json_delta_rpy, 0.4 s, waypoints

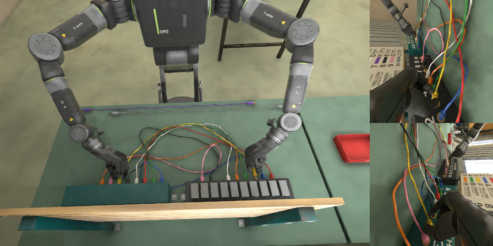R 630 -243 61, 72 2 -69, -1 100 1, 9, tips 15 30 124, 15 64 126, 7 43 74, -10 41 66, -22 39 59. L 635 289 73, 72 -3 -70, 3 100 -2, 2, tips 16 -35 124, 16 -58 126, 7 -45 63, -10 -42 56, -22 -42 51. Base. Camera 832 32 809, -50 -1 -87, 4 100 -3

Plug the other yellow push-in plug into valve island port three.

{"right": {"position": {"x": 0.0, "y": 0.1, "z": -0.2}, "thumb": {"thumb_x": -0.1, "thumb_y": -0.5, "thumb_z": 0.1}, "index": {"index_x": -0.3, "index_y": -0.3, "index_z": 0.0}, "middle": {"middle_x": -0.1, "middle_y": 0.0, "middle_z": -0.3}, "ring": {"ring_x": 0.0, "ring_y": -0.1, "ring_z": -0.4}, "little": {"little_x": 0.2, "little_y": 0.0, "little_z": 0.1}}, "left": {"position": {"x": 2.2, "y": -0.1, "z": -5.6}, "rotation": {"roll": 0.0, "pitch": -0.2, "yaw": -0.1}, "grip": 0.00, "thumb": {"thumb_x": 1.0, "thumb_y": -10.5, "thumb_z": -3.5}, "index": {"index_x": 2.0, "index_y": 11.8, "index_z": -3.9}, "middle": {"middle_x": 0.0, "middle_y": 0.0, "middle_z": -0.1}, "ring": {"ring_x": -0.3, "ring_y": 0.3, "ring_z": -0.1}, "little": {"little_x": 0.4, "little_y": 0.0, "little_z": -0.1}}, "base": {"forward": -0.1, "left": 0.0, "turn_left": 0.0}}
